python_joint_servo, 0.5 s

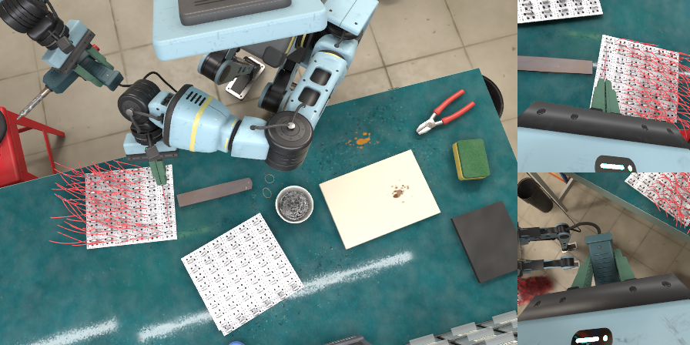R joints 146 60 -74 113 -54 82 -31, 486 -186 106, 0 58 -82, 100 1 0, 37. L joints 152 10 -92 91 73 -106 110, 625 58 57, 50 36 -79, 58 -82 -1, 0. Torso joints 125. Camera 688 361 1050, -19 -11 -98, -50 86 0
right.servo_j([2.550, 1.051, -1.285, 1.971, -0.944, 1.430, -0.546])
right.gripper.move(0.037)
left.servo_j([2.658, 0.176, -1.611, 1.585, 1.272, -1.858, 1.920])
left.gripper.move(0.000)
torso.move(0.125)

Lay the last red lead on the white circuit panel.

right.servo_j([2.552, 1.050, -1.284, 1.971, -0.945, 1.432, -0.545])
right.gripper.move(0.027)
left.servo_j([2.628, 0.188, -1.653, 1.605, 1.247, -1.816, 1.943])
left.gripper.move(0.001)
